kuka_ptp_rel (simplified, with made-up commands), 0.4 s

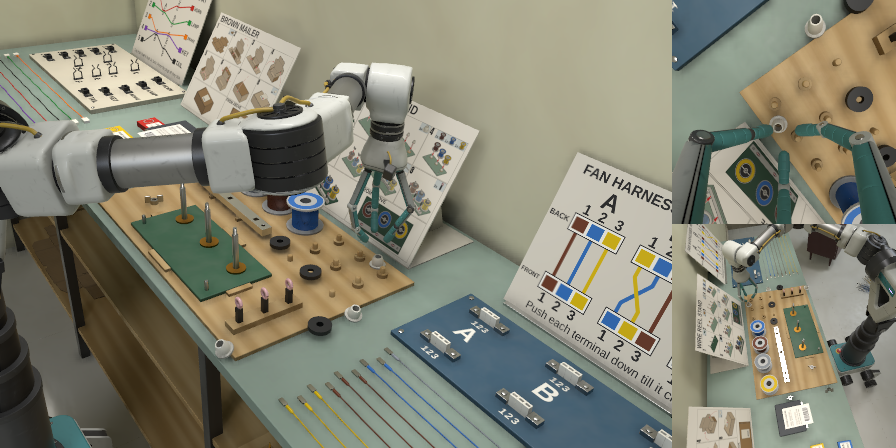R joints 111 47 -106 90 100 -85 -73, 662 -304 83, -1 1 -100, -41 91 1, 33, tips 0 -23 199, 20 12 200, -20 11 199. Torso joints 269. Base. Camera -113 -1109 747, 55 66 -50, 78 -62 5

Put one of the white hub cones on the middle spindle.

PTP_REL {A1 0.75, A2 -0.41, A3 -1.68, A4 -0.31, A5 0.21, A6 0.92, A7 -0.17}
GRIP(33.6)
SET_torso({t1 -1.1})
